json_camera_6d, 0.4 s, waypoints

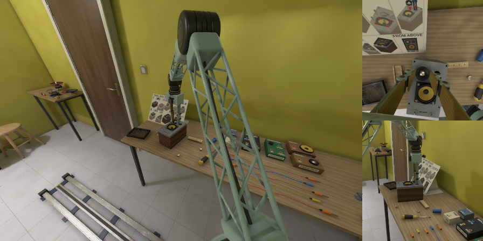R -49 -9 1048, 0 85 53, 80 32 -51, 48. Base. Head -24 32. Camera 722, 0 -84 -54
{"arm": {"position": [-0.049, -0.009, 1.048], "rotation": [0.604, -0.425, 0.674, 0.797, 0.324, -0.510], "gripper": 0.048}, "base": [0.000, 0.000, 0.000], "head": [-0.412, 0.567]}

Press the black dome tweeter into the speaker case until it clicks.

{"arm": {"position": [-0.049, 0.002, 1.055], "rotation": [0.605, -0.423, 0.675, 0.797, 0.321, -0.512], "gripper": 0.038}, "base": [0.000, 0.000, 0.000], "head": [-0.412, 0.567]}
